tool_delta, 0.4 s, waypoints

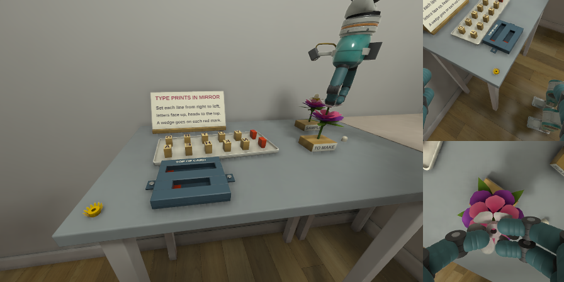R 306 88 390, -1 100 0, 70 1 71, 6, tips 0 -13 130, 12 12 131, -12 9 129. L -299 -31 84, 57 67 47, 58 7 -81, 126, tips 0 75 145, 12 -74 147, -12 -74 147. Base. Head -17 26. Camera 210, 0 44 90, 100 0 0

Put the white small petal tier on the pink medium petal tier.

R500500516500500501494t500502499i500497499m500500500 L500500500 B500500500
